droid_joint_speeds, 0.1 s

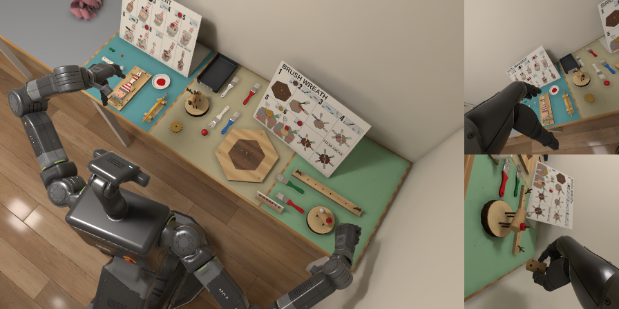R joints 119 123 -89 90 109 -51 -91, 302 -741 150, 47 -60 -65, 83 56 8, 12, tips 15 27 124, 16 63 125, 6 45 63, -10 43 56, -22 41 51. L joints 127 45 -59 107 -89 115 -120, 416 200 372, 0 0 -100, -100 0 0, 96, tips 15 12 123, 21 -106 124, 4 -106 125, -13 -107 122, -28 -104 102. Torso joints 180. Base. Camera -53 -425 1419, 35 14 -93, 37 -93 0

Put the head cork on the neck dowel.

[-0.38, -0.17, 0.30, -0.07, -0.09, -0.08, 1.35, 1.00, 0.000, 0.000, 0.000, 0.000, 0.000, 0.000, 0.000, 0.000, 0.000, 0.000, 0.000, 0.000, 0.000, 0.000, 0.000, 0.00, 0.00, 0.00, 0.00, 0.00, 0.00, 0.00, 0.00, 0.000, 0.000, 0.000, 0.000, 0.000, 0.000, 0.000, 0.000, 0.000, 0.000, 0.000, 0.000, 0.000, 0.000, 0.000, 0.000, 0.000, 0.000, 0.00]
